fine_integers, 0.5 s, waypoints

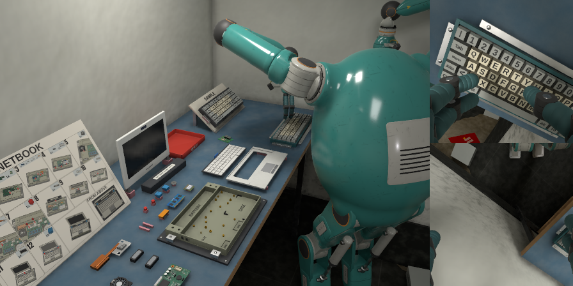R 290 -231 263, 0 0 -100, 0 100 0, 126, tips 0 -75 146, 12 74 147, -12 74 147. L 359 126 101, -9 0 -100, 96 -28 -9, 46, tips 0 32 145, 12 -31 146, -12 -32 146. Base. Camera -949 759 710, 86 -21 -46, -25 -97 -2
29006,-23096,26287,9,31414,-16,12610,0,-7489,14559,1152,7362,14674,-1151,7363,14674,35901,12565,10077,-24645,-18548,1195,4637,0,3190,14511,1152,-3149,14632,-1152,-3163,14629,0,0,0

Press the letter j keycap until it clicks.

29015,-23086,26277,-1,31413,-2,12610,0,-7487,14559,1152,7360,14675,-1152,7360,14675,37719,7245,7103,-15038,-27195,2690,4620,0,3216,14506,1151,-3116,14679,-1151,-3079,14619,3,1,0
